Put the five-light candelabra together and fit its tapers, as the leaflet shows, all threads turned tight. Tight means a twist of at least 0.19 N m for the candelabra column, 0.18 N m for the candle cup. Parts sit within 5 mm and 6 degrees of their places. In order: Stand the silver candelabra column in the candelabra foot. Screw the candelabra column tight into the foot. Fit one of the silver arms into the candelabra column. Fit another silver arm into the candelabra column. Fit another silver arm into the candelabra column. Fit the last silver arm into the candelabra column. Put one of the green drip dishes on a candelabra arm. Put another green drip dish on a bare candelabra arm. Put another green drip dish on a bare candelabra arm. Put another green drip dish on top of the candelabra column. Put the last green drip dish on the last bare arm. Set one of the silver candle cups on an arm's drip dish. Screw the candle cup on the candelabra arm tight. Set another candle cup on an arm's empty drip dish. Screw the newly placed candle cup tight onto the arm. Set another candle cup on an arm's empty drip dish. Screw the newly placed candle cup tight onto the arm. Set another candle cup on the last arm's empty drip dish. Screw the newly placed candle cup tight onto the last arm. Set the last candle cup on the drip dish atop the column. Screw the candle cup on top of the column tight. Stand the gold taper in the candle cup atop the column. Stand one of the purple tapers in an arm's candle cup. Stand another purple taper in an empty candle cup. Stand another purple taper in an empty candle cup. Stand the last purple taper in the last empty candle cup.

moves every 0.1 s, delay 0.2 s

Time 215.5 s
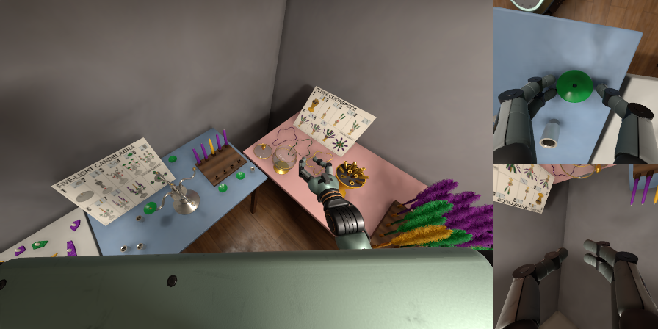C557 R558629334490525596402517485023t500480645i512520647m488520647e577620199 L362729247501600501432501426061t500540645i512462647m488462647e389607208

Lt500495500i500505500m500505500
Lt500495500i500505500m500505500
Lt500495500i500505500m500505500
Lt500499500i500505500m500505500
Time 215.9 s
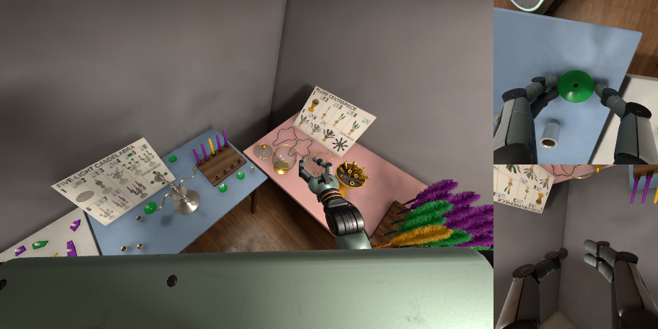C557 R558629334490525596402517485023t500480645i512520647m488520647e577620199 L362729247501600501432501426052t500537645i512468647m488468647e389607208

Lt500497500i500502500m500502500
Lt500491499i500505499m500505499
Lt500486497i500508498m500508498
Lt500485497i500509498m500510498
Lt500485497i500510498m500511498
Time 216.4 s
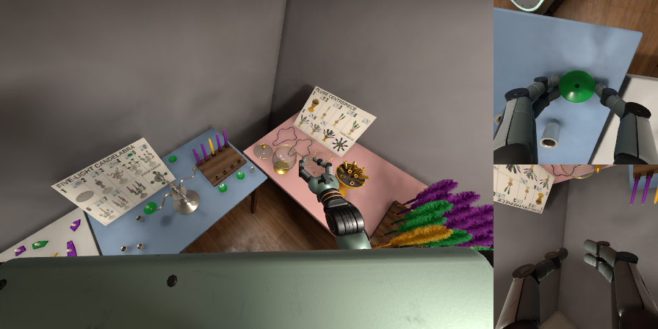C557 R558629334490525596402517485023t500480645i512520647m488520647e577620199 L362729247501600501432501426049t500537646i512470647m488470647e389607207

hold
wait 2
L501493500
L501486501500501500500
L500481507500505500500
